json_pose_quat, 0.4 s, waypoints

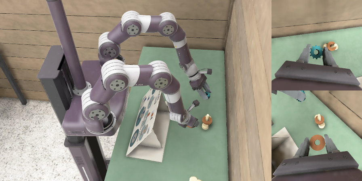R 464 7 137, 35 46 -82, 79 -61 -1, 51. L 558 194 138, 53 -25 -81, -44 -90 -1, 43. Base. Camera 339 -879 1287, -11 69 -72, 99 8 -8
{"right": {"position": [0.464, 0.007, 0.137], "rotation": [0.137, -0.855, -0.421, -0.271], "gripper": 0.051}, "left": {"position": [0.558, 0.194, 0.138], "rotation": [0.067, 0.927, -0.217, 0.299], "gripper": 0.043}, "base": [0.000, 0.000, 0.000]}

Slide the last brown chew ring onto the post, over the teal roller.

{"right": {"gripper": 0.041}, "left": {"position": [0.540, 0.135, 0.128], "rotation": [0.076, 0.920, -0.247, 0.296], "gripper": 0.033}}
